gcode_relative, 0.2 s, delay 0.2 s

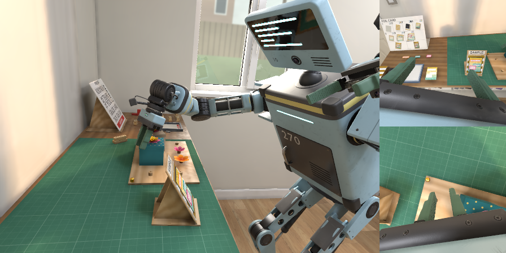R 685 -170 119, 38 12 -92, 28 -96 -1, 28. L 405 307 387, 89 -10 -45, -25 -92 -30, 110. Base. Camera 797 608 430, -34 -89 -29, -94 33 7

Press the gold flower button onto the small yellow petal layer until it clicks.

T1 G91 G1 X13.1 Y21.2 Z-21.8 A0.0 B-0.5 C-0.4 S28.3
